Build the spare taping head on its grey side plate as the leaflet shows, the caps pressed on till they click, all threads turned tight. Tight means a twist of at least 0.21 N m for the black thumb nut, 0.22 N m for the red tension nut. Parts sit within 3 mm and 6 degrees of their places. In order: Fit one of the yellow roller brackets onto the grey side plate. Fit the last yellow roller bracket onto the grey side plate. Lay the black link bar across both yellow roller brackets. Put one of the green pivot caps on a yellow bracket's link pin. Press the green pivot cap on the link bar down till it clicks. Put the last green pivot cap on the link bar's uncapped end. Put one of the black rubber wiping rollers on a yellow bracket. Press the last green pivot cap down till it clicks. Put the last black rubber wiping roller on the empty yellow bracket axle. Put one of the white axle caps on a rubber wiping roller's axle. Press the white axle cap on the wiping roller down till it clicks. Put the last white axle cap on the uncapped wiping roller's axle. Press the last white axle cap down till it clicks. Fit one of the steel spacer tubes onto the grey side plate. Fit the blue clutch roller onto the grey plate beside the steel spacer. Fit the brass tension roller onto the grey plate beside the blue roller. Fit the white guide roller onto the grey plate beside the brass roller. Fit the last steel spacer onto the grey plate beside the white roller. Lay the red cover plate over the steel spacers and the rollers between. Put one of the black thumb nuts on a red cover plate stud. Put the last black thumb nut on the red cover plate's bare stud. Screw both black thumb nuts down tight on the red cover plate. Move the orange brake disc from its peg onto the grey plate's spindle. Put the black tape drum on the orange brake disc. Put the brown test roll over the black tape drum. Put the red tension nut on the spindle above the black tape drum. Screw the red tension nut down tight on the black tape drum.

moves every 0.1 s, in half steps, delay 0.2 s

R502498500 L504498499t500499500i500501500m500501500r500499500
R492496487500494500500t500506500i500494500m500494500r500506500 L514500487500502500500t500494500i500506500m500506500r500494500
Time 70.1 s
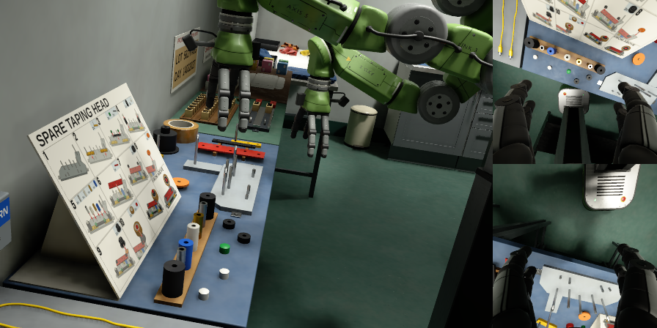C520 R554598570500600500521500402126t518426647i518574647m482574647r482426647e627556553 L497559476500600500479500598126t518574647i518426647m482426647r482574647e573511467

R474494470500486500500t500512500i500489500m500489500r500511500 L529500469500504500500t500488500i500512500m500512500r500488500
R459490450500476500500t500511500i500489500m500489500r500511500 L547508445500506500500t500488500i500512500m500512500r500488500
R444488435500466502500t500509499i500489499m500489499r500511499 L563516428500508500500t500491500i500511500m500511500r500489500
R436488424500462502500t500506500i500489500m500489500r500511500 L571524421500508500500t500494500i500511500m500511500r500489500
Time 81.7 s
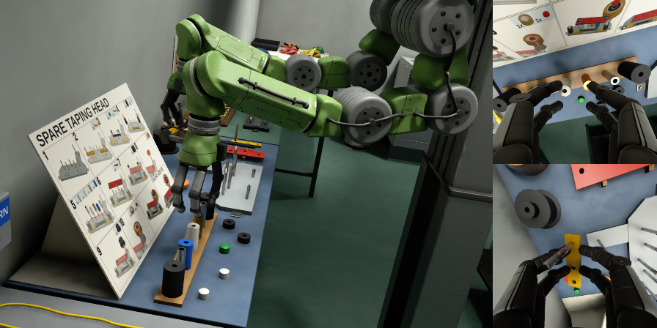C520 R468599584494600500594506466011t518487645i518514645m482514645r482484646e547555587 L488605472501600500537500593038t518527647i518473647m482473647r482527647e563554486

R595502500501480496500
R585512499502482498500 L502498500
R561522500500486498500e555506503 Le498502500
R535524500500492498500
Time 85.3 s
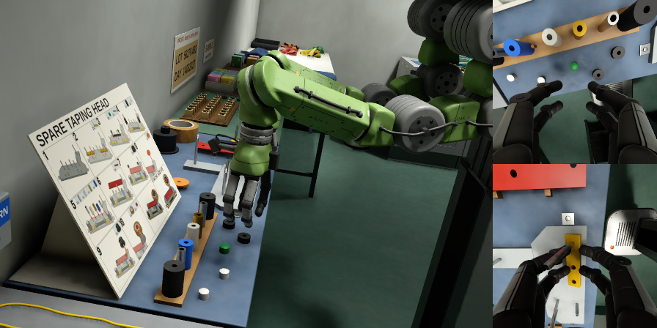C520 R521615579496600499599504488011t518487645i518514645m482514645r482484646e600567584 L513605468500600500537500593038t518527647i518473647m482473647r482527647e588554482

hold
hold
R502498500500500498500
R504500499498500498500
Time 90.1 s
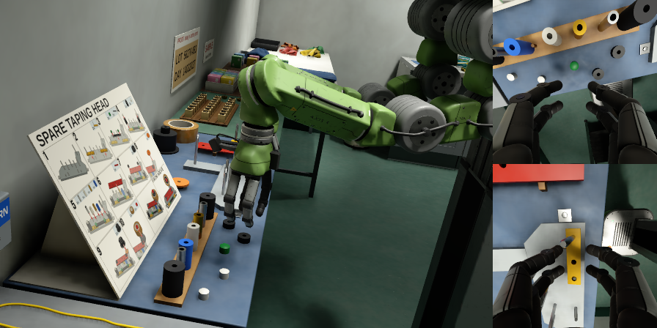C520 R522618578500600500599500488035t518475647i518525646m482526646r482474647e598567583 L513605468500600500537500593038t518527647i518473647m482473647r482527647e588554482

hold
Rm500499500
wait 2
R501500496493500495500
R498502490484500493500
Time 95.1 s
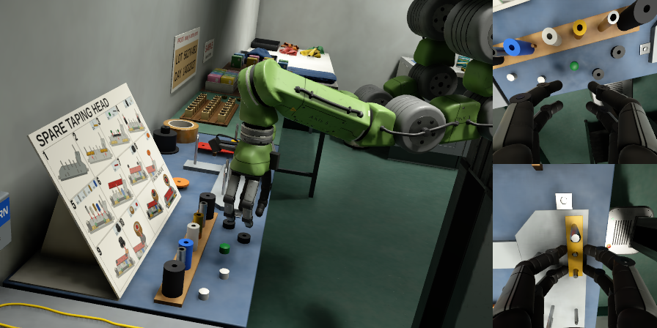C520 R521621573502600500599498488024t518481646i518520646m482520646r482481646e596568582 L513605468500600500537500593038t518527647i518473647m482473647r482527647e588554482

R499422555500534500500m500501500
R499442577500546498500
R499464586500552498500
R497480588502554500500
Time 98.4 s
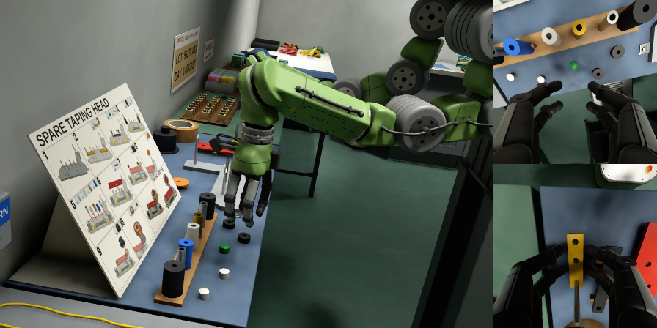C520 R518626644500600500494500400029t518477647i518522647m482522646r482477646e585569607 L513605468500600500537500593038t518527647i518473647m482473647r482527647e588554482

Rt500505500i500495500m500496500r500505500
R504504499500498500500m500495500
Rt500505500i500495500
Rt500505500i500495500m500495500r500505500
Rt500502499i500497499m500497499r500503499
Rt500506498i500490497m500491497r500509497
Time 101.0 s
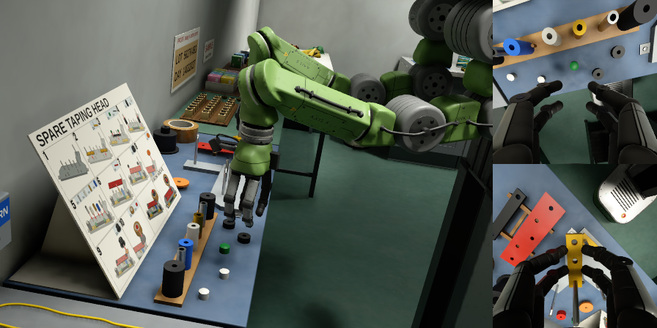C520 R517602587501600500565500424019t518483646i518517646m482517646r482482646e590562586 L513605468500600500537500593038t518527647i518473647m482473647r482527647e588554482

R502504404498464500500
R502508404498464500500
R502512406498464500500
R502514406498462500500
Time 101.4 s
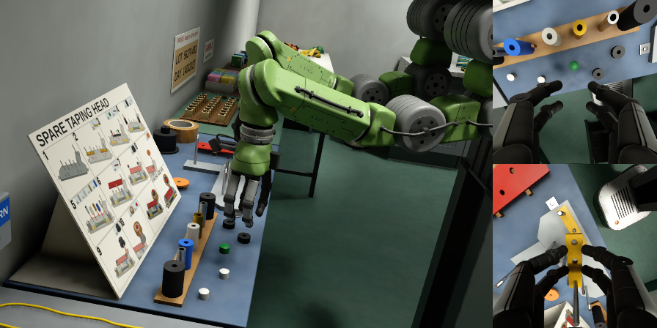C520 R516603566501600500583499445019t518483646i518517646m482517646r482482646e589562579 L513605468500600500537500593038t518527647i518473647m482473647r482527647e588554482

R500518407498462502500
R501528411498466502500
R502536418498470500500
R502538443498478500500
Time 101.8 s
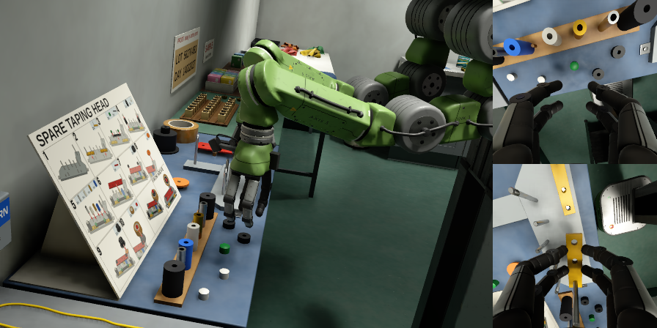C520 R516607545501600500596499471019t518483646i518517646m482517646r482482646e586562571 L513605468500600500537500593038t518527647i518473647m482473647r482527647e588554482

R503534469498488500500
R502520487498494502500
R502506500
hold
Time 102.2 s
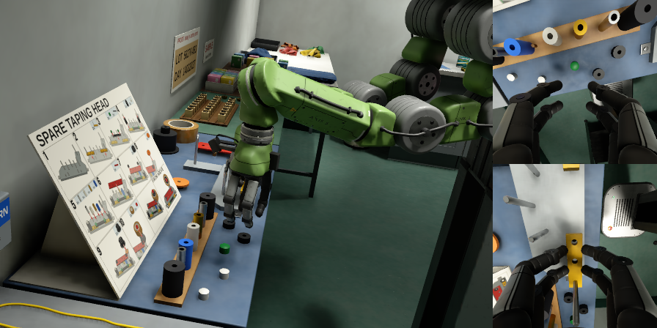C520 R516615531502600500599498487019t518483646i518517646m482517646r482482646e584564565 L513605468500600500537500593038t518527647i518473647m482473647r482527647e588554482

hold
hold
hold
hold
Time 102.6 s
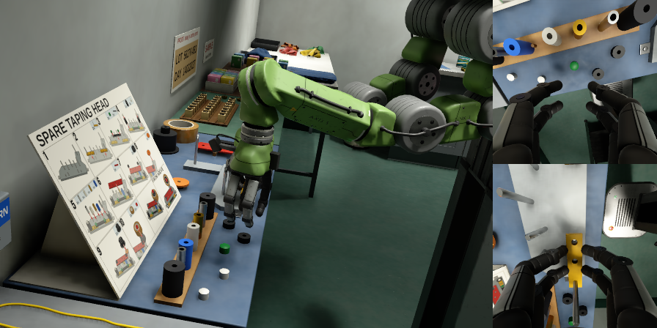C520 R516616531501600500599499488019t518483646i518517646m482517646r482482646e584565565 L513605468500600500537500593038t518527647i518473647m482473647r482527647e588554482

R501498504
hold
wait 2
R503500504498500500500
R503502504
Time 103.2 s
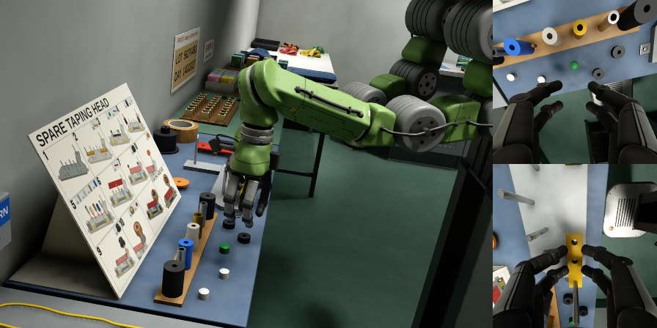C520 R516616531501600500599499488019t518483646i518517646m482517646r482482646e584565565 L513605468500600500537500593038t518527647i518473647m482473647r482527647e588554482

R503504504498500498500
R502506502
R502508502
R502506502
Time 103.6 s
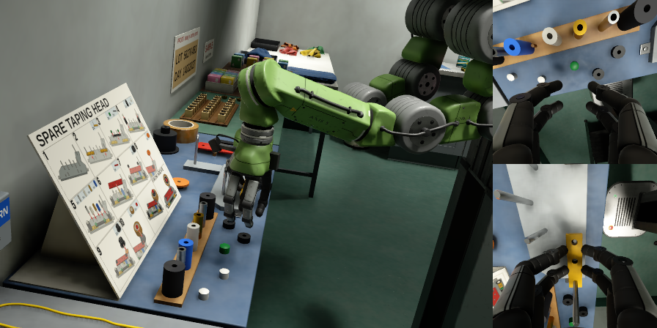C520 R516617532501600498599498488019t518483646i518517646m482517646r482482646e584565566 L513605468500600500537500593038t518527647i518473647m482473647r482527647e588554482

R502504502
hold
hold
hold
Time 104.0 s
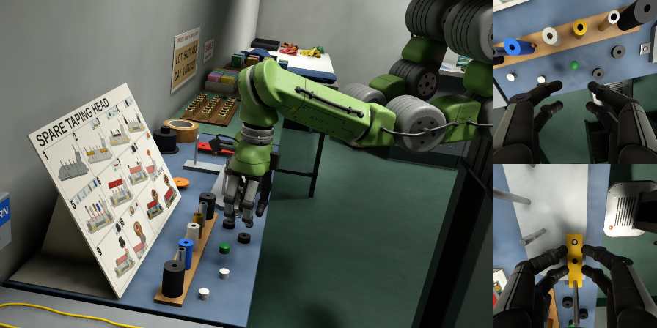C520 R516618531502600498599498488019t518483646i518518646m482517646r482482646e584566566 L513605468500600500537500593038t518527647i518473647m482473647r482527647e588554482

R502498502
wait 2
R502508502
R502516502
R502518502
R502516502
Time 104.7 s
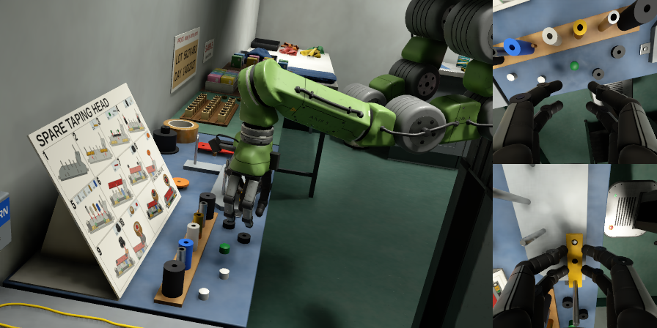C520 R516619531501600498599498488019t518483646i518517646m482517646r482482646e584566566 L513605468500600500537500593038t518527647i518473647m482473647r482527647e588554482

R502510502
Rt500509497r500516494
hold
hold
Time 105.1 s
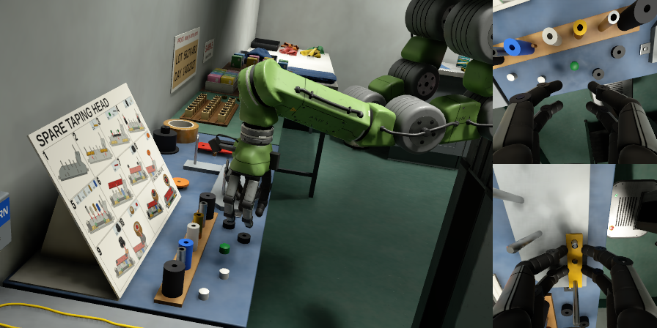C520 R516623531502600498599498488019t518483646i518517646m482517646r482483646e584567566 L513605468500600500537500593038t518527647i518473647m482473647r482527647e588554482

hold
Rt500505498i500492497m500492497r500508497 L494514503
R500500502500498500500t500500499i500499500m500499500r500501500 L489532504
R500500502t500499500i500501500m500501500r500499500 L485550505
Rt500498500i500501500m500501500r500498500 L485560505
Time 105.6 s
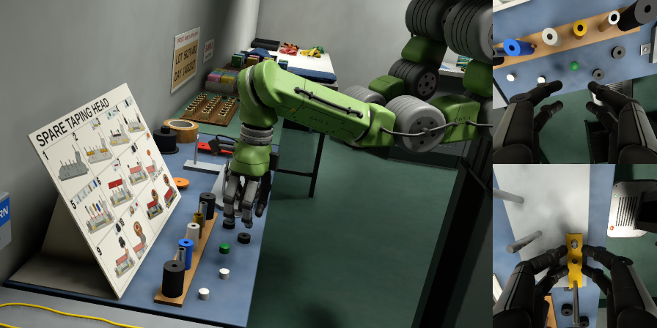C520 R516623531501600498599498488019t518482646i518517646m482517646r482482646e584567566 L512606468500600500537500593038t518527647i518473647m482473647r482527647e587555482

Rt500498500i500502500m500502500r500498500 L490554504
R502496502t500497500i500503500m500502500r500497500 L496540503
R502478502t500497500i500503500m500503499r500496500 L500522502
R503454506498502502500i500503500m500503500 L502506502500500502500
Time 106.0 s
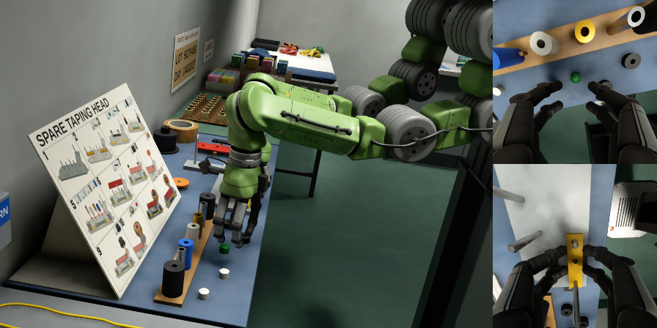C520 R516623531502600499599498489023t518480646i518520646m482520646r482481646e584567566 L509618469501600500537500593038t518527647i518473647m482473647r482527647e585560482

R500432522500510502500
R499422541500518500500t500499500
R495430562500528498500t500499501
R494450580502534498500t500499501m500501500
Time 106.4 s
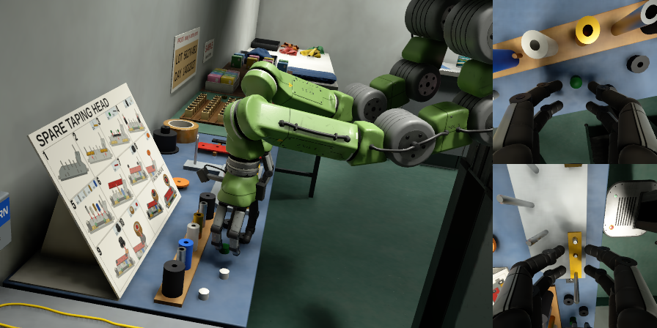C520 R515614533500600498599499486029t518478646i518523646m482523646r482477646e585565566 L509621469500600500537500593038t518527647i518473647m482473647r482527647e585561482

R493468589502538498500
R493480589502540500500r500499500
R493488589502540500500
R493492587502538500500
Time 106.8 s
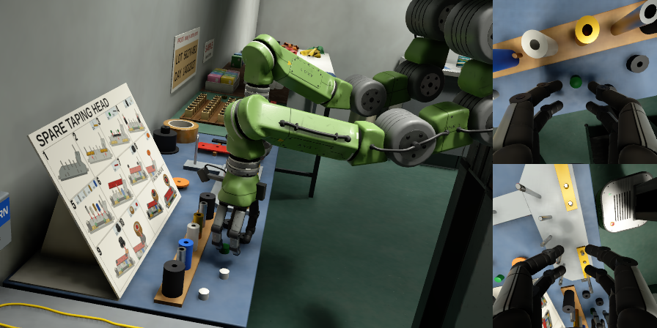C520 R514602549500600498593499463031t518476647i518523646m482524646r482477646e585561572 L509621469500600500537500593038t518527647i518473647m482473647r482527647e585561482

R493496587502538500500
R493500587502538500500
R493504587500538500500
R493506587500538500500
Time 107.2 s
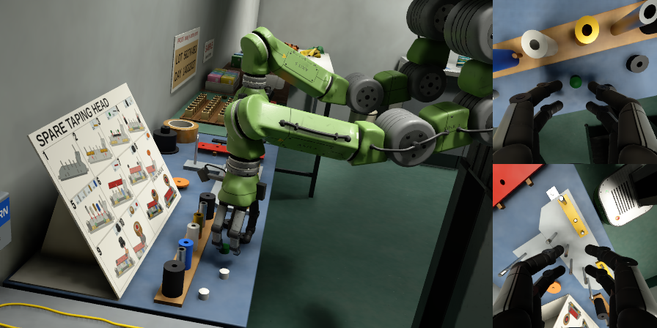C520 R512601568500600499578499437031t518476647i518523646m482524646r482476646e585561579 L509621469500600500537500593038t518527647i518473647m482473647r482527647e585561482

R493510587502538500500
R493510587502538500500e489500528
R492512585502538500500e489500530
R494516584502538500500
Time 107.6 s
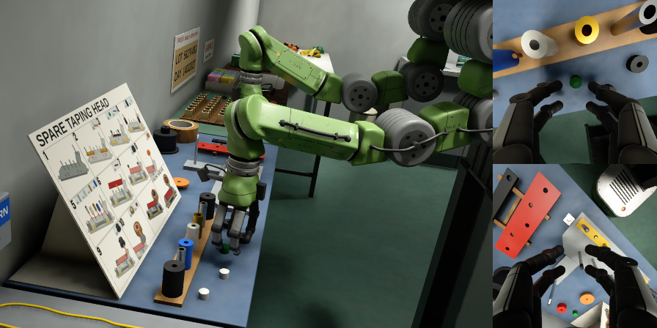C520 R510602587500600498556499417031t518476647i518523646m482524646r482476646e584563586 L509621469500600500537500593038t518527647i518473647m482473647r482527647e585561482

R494518584502538500500
R493520587502540500500
R493524587502538500500
R494526584502538502500
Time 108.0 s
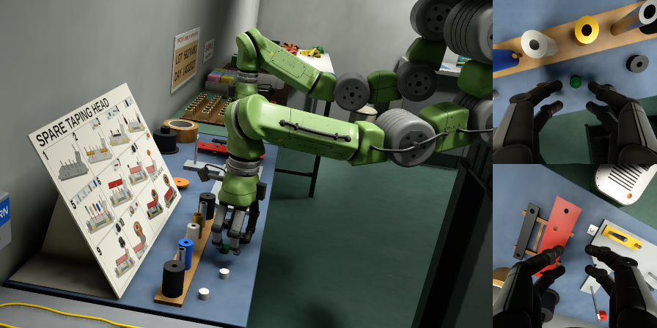C520 R509605603500600499534499406031t518476647i518523646m482524646r482476646e582563593 L509621469500600500537500593038t518527647i518473647m482473647r482527647e585561482

R494532582500538502500
R493536578500536502500
R496538558502526500500
R498536535502516500500
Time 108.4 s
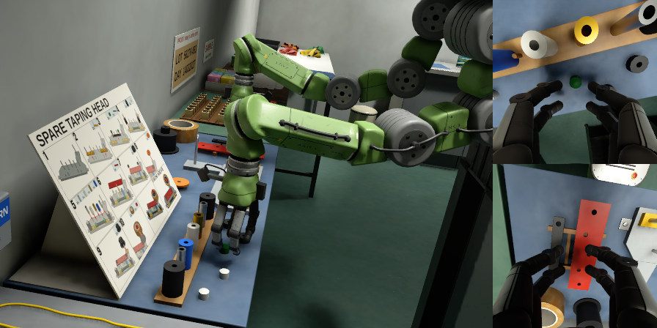C520 R507612624501600499501499400031t518476647i518523646m482524646r482476646e578565600 L509621469500600500537500593038t518527647i518473647m482473647r482527647e585561482

R500520514
R503504504
hold
L502498500
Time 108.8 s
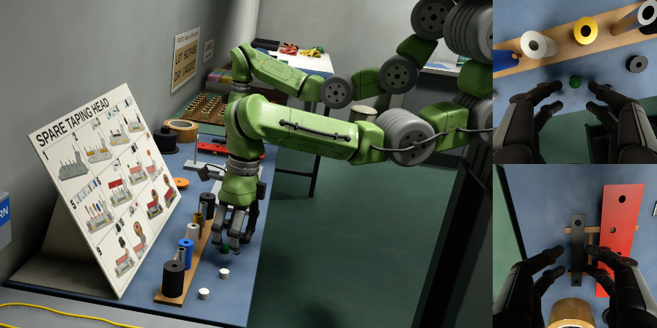C520 R506619633501600499487499401031t518476647i518523646m482524646r482476646e576566604 L509621469500600500537500593038t518527647i518473647m482473647r482527647e585561482

hold
hold
hold
hold
hold
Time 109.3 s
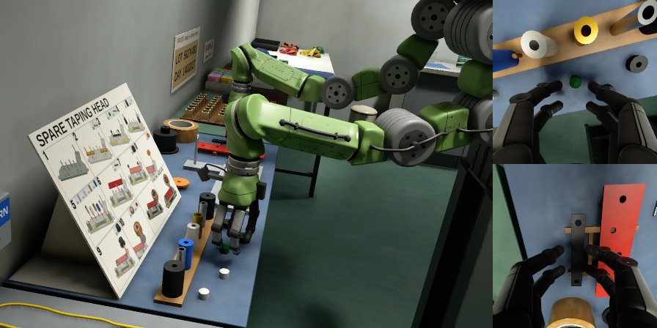C520 R506619633501600500488500401031t518476647i518523646m482524646r482476646e577566604 L509621469500600500537500593038t518527647i518473647m482473647r482527647e585561482

R503498495 L504498497
hold
hold
hold
R499502496500506500500
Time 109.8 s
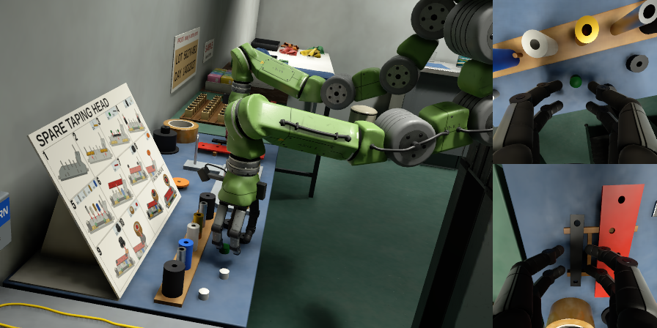C520 R506619633501600500488500401031t518476647i518523646m482524646r482476646e577566604 L509621469500600500537500593038t518527647i518473647m482473647r482527647e585561482

R499508494500508500500
R499516496500506502500
R502520498
R502516500
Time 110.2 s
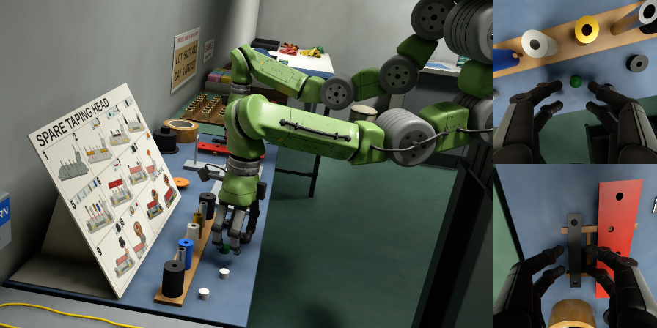C520 R505621632501600500484500401031t518476647i518523646m482524646r482476646e577567604 L509621469500600500537500593038t518527647i518473647m482473647r482527647e585561482

R502508500
hold
hold
R502498500500498500500t500503500i500498500m500498500r500502500
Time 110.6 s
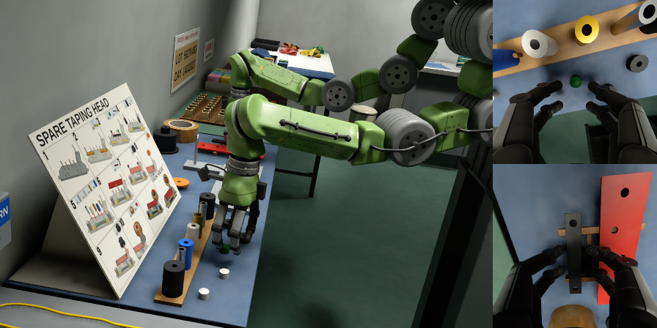C520 R505624632500600500483500401031t518476647i518523646m482524646r482476646e577568604 L509621469500600500537500593038t518527647i518473647m482473647r482527647e585561482

Rt500505500i500496500m500495500r500504500
Rt500505500i500496500
Rt500505500i500496500m500495500r500504500
Rt500505500i500496500m500495500r500504500
Rt500505500i500496500m500495500r500504500
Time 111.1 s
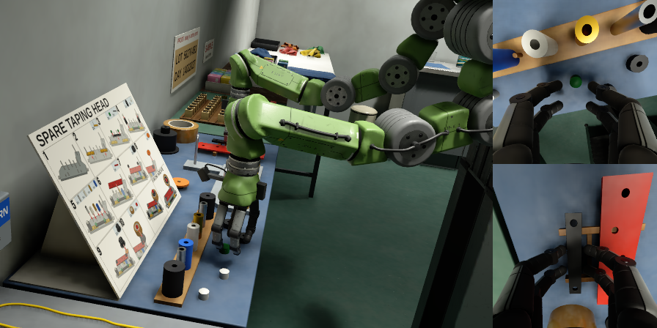C520 R505624632500600500484500401024t518481647i518521646m482520646r482479646e577568604 L509621469500600500537500593038t518527647i518473647m482473647r482527647e585561482

Rt500500499i500501500m500495500r500504501
Rt500503499i500496499m500497499r500502500
R502496498t500507497i500490496m500491496r500508497 L502500500t500497500i500503500m500503500r500497500
R503484493500496500500t500512496i500483494m500485494r500514494 L502506502t500495500i500505500m500505500r500495500
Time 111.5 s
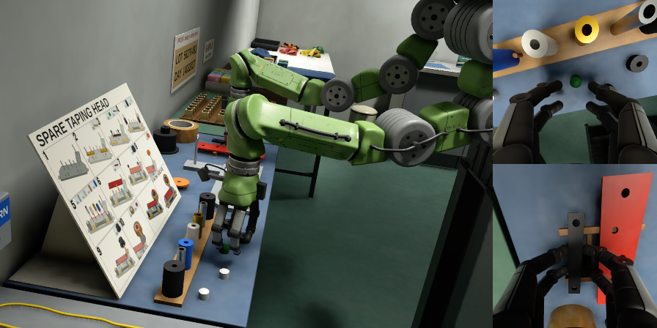C520 R505624632500600500484500401020t518484647i518519647m482517647r482482647e577568604 L509621469500600500537500593038t518527647i518473647m482473647r482527647e585561482

R505470485500490500500t500512495i500483493m500484493r500516493 L504512501t500495500i500505500m500505500r500495500
R508458466500480500500 L504516501t500495500i500505500m500505500r500495500
R513452445500470500500i500484494 L504518499t500495500i500505500m500505500r500495500
R516452430500460500500 L502514498t500495500i500505500m500505500r500495500
